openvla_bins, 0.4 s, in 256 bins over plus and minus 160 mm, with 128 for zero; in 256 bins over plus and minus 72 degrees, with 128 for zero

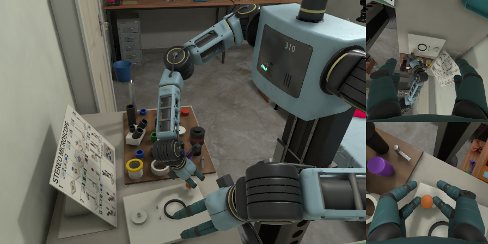R 36 200 985, 38 53 76, 62 46 -63, 36, tips 19 -26 131, 19 26 131, -19 19 131, -19 -19 131. L 58 178 546, -26 39 88, -89 26 -38, 112, tips 19 66 131, 19 -66 131, -19 -66 131, -19 66 131. Base. Camera 811, 1 -81 -59

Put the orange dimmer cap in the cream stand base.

129 130 130 131 128 128 83 128 128 128 128 128 128 128 128 128 128 128 128 128 128 128 128 128 128 255 128 128 128 128 128 128 128 128 128 128 128 128 128 128 128
